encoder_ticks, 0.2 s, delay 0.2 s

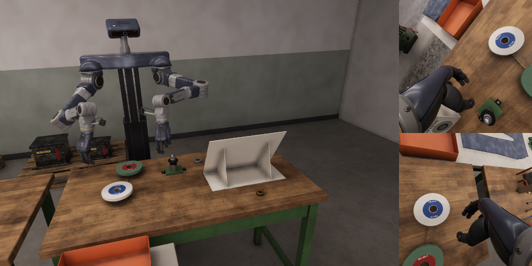R joints 34 58 -63 83 40 -105 74, 526 -192 213, -30 28 -91, 67 -62 -41, 44, tips 15 17 124, 24 76 125, 6 76 125, -10 40 66, -21 39 60. L joints 35 80 -90 85 70 -76 38, 520 131 217, -35 9 -93, -91 22 36, 44, tips 15 -18 124, 24 -76 125, 6 -77 125, -10 -40 66, -21 -39 60. Torso joints 746. Base. Camera 1738 47 782, -90 21 -38, 24 97 -3
2437,2712,1331,2997,2504,848,2894,44,15,17,124,24,76,125,6,76,125,-10,40,66,-21,39,60,2445,2958,1023,3016,2844,1180,2479,44,15,-18,124,24,-76,125,6,-77,125,-10,-40,66,-21,-39,60,746,0,0,2048

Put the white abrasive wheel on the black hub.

2415,2695,1358,2925,2507,863,2941,44,15,17,124,23,76,125,6,76,125,-10,40,66,-21,39,60,2354,2959,1041,2906,2852,1117,2646,43,15,-17,124,24,-76,125,6,-77,125,-10,-40,66,-21,-39,60,746,0,0,2048
